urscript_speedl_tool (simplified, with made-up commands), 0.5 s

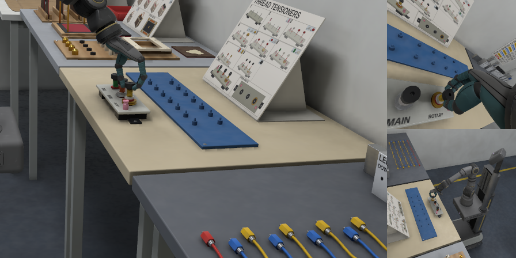R -122 393 1515, 0 100 1, 96 0 -29, 16, tips 8 25 103, 21 52 104, 6 54 105. Base. Camera 470, 3 31 95, 100 -8 0

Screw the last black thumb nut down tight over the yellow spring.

speedl(in_tool([0.000, 0.000, 0.000, 0.00, 0.00, 0.07]), a=5)
rq_move(253)
set_thumb([0.002, 0.001, 0.000])
set_index([0.000, 0.000, 0.000])
set_middle([0.000, 0.000, 0.000])
set_base([0.000, 0.000, 0.000])
